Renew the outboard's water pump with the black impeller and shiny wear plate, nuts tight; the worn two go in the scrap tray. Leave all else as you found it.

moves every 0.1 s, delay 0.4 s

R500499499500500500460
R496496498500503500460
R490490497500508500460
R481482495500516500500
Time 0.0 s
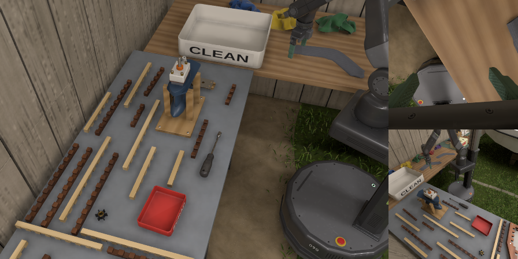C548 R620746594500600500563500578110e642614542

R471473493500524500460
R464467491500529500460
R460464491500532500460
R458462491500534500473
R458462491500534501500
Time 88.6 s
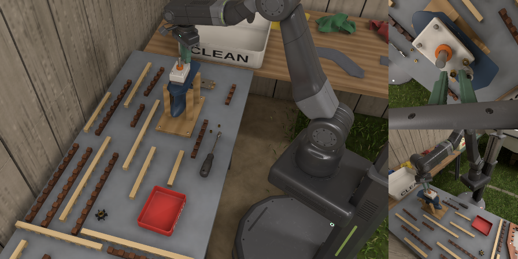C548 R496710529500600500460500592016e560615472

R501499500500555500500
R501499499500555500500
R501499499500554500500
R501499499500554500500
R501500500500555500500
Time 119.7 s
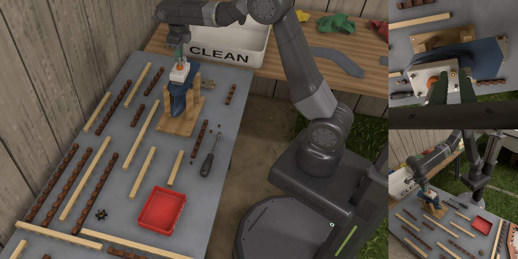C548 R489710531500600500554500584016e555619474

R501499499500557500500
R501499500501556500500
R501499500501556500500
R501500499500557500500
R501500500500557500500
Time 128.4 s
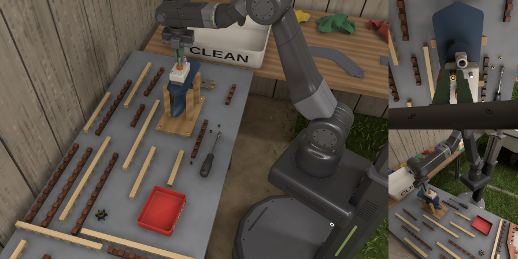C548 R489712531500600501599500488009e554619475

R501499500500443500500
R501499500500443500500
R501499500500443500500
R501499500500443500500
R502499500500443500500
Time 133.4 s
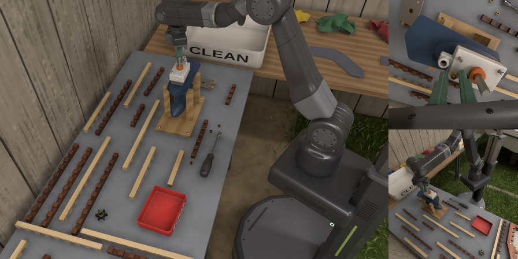C548 R489712531501600500521500402016e554619475

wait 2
R501499500500476500500
R501499500500452500500
R501499500500444500500
R501499500500443500500
R501499500500443500500
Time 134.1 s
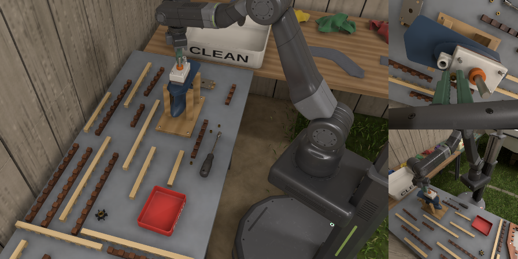C548 R489712531501600500526500403009e554619475

R501499500500444500500
R501499500499444500500
R501499500500443500500
R501499500500443500500
R501499500500443500500
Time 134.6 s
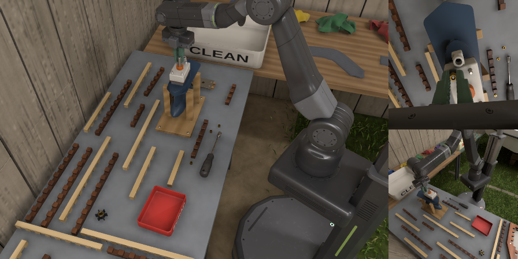C548 R489712531500600501597500477009e554619475

R501499500500443500500
R501499500500443500500
R501499500500443500500
R501499500500443500500
R501499500500443500500
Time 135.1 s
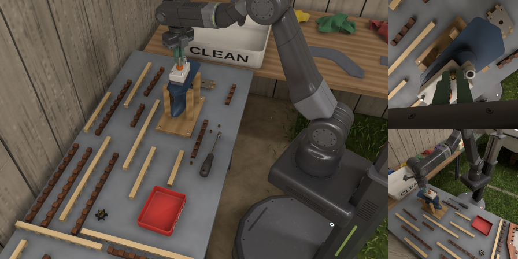C548 R489712531500600500566500575009e554619475

R501499500500443500500
R501499500500443500500
R501499500500444500500
R501499500500444500500
R501499500500443500500
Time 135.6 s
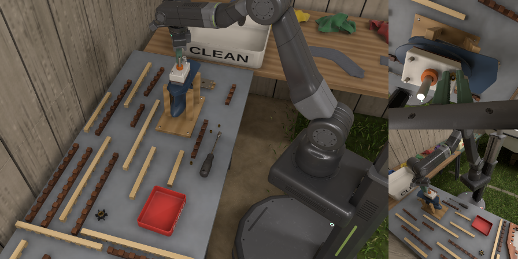C548 R489712531500600500463500593009e554619475

R501499500500443500500
R501499501500443500500
R501499501500443500500
R501499501500447500510
R501499500500467500504
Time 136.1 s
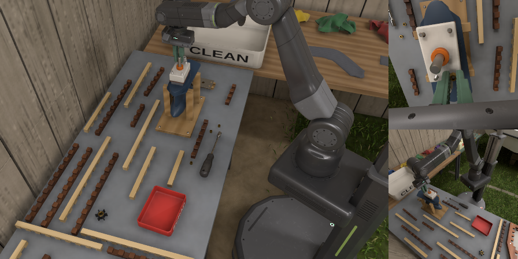C548 R489712531500600500401500511009e554619475

hold
hold
hold
hold
R501499500
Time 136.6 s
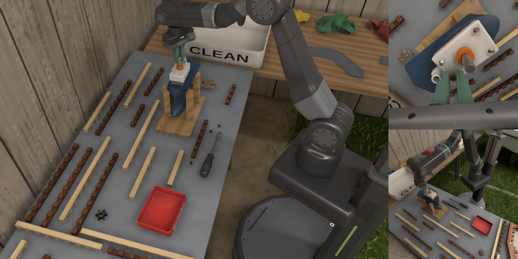C548 R489712531501600500426500433019e554619475

R501495500
R501492499500504501503
R501493499500524501500
R501496500500545500500
R501498500500555499500
R501499499500557500500
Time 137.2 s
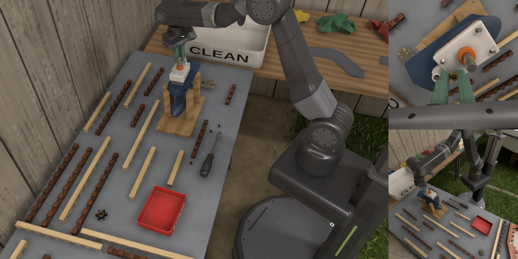C548 R489711531500600500425500434013e555619474

R501500499500557500500
R501499499500557500500
R501499500500557500500
R501499500500557500500
R501500500500557500500
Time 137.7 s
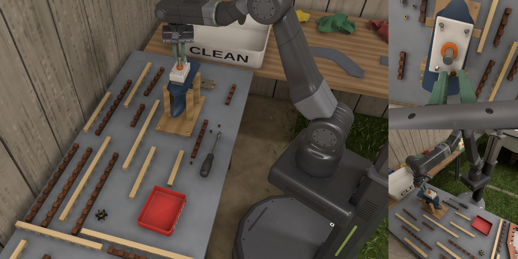C548 R489709531500600500400500507016e555618474

R501500499500556500500
R501499499500556500500
R501499500500557500500
R501499500500557500500
R501499499500557500500
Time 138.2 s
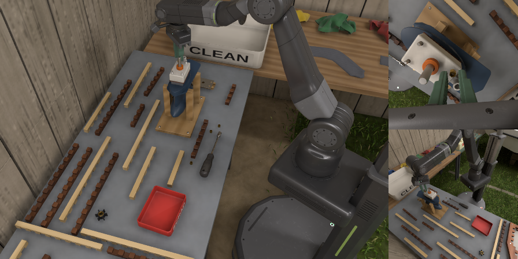C548 R489710531500600500460500592016e555618474

R501499499500557500500
R501499500500557500500
R501500500500557500500
R501500499500557500500
R501499499500557500500
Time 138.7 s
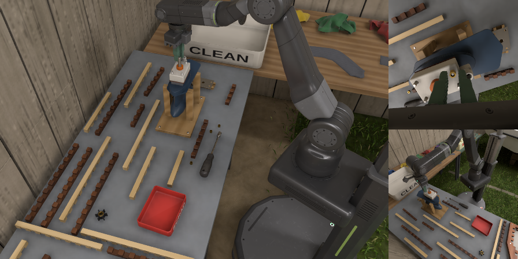C548 R489709531500600500563500578016e555618474

R501499500500556500500
R501499500500556500500
R501499500500557500500
R501500499501557500500
R501502499501553500500
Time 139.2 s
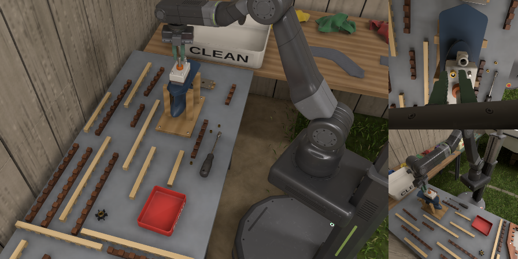C548 R489710531501600500598500480016e555618474

R501504499500533501500
R501506500500511501484
R501504500
hold
hold
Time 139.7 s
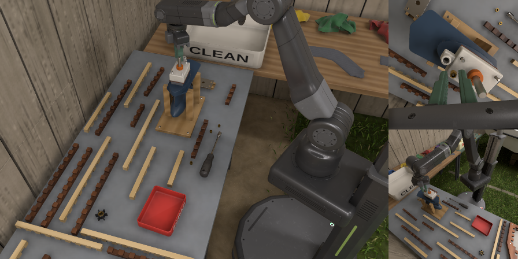C548 R489710531501600500530500405016e554619474

R501499500500500500500
hold
hold
hold
R501499500500476500500
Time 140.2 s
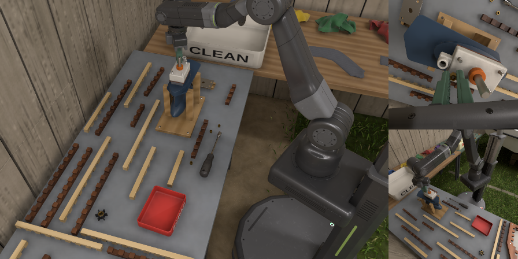C548 R489712531500600500521500402009e554619475

R501499500500453500500
R501499500500446500500
R501499500500445500500
R501499500500444500500
R501499500500444500500
R501499500500445500500
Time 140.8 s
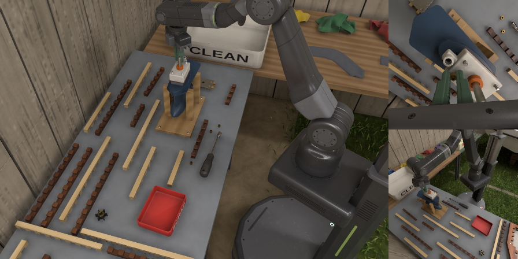C548 R489712531500600500562500421009e554619475

R501499500500445500500
R501499500500445500500
R501499500500445500500
R501499500500444500500
R501499500500444500500
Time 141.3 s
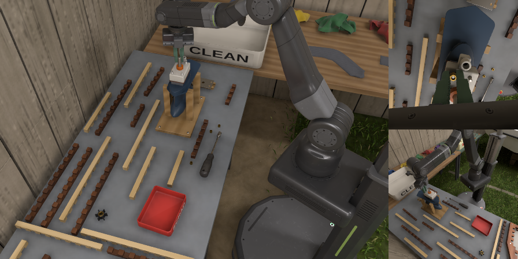C548 R489712531500600500596500526009e554619475

R501499500500445500500
R501499500500445500500
R501499500500444500500
R501499500500444500500
R501499500500445500500
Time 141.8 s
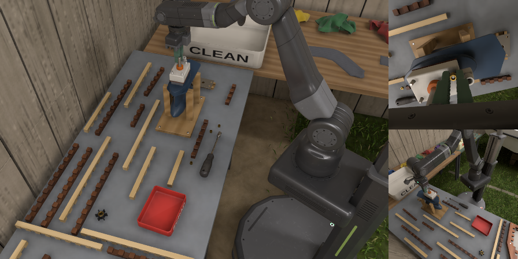C548 R489712531500600500534500594009e554619475

R501499500500445500500
R501499500500445500500
R501499500500445501500
R501499500500444501500
R501499501500444500500
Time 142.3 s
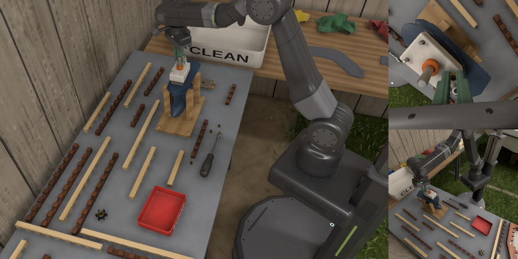C548 R489712531500600500427500568009e554619475

R501499501500445500500
R501498501500449501500
R501497500500468501500
R501496500501489500500
R501497500
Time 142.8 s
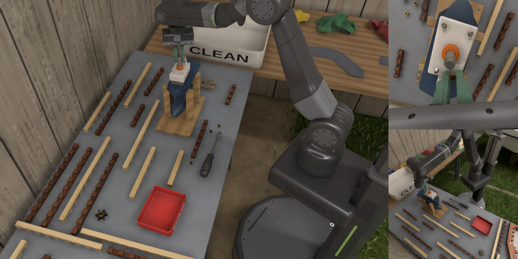C548 R489712531500600499405500469009e554619475

hold
hold
R501496500
R501493500
R501490500
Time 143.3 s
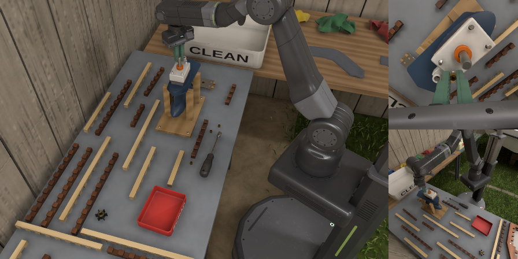C548 R489711531500600500418500443009e554619475

R501487499500501500500
R501481499500508500500
R502476498500517500500
R505474494500523500500
R509476487500527500500
R514485476500530500500
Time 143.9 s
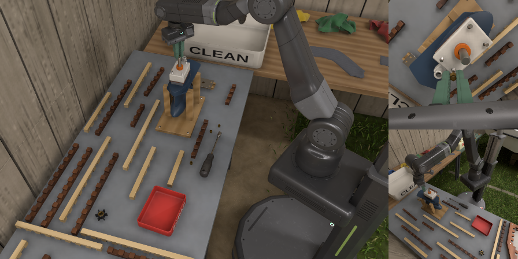C548 R489706531500600500416500445009e556617474

R519498467500533500500
R523512462500539500500
R525524460500545500500
R524532460500547500500
R524535461499547500500
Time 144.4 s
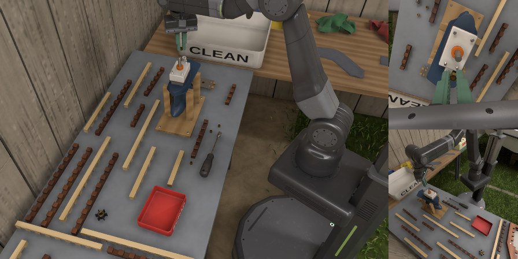C548 R493695525500600500401500486009e562612469

R523537462499548500500
R522539463500548500500
R520543467500548500500
R518546472500547500500
R514550478500545500500
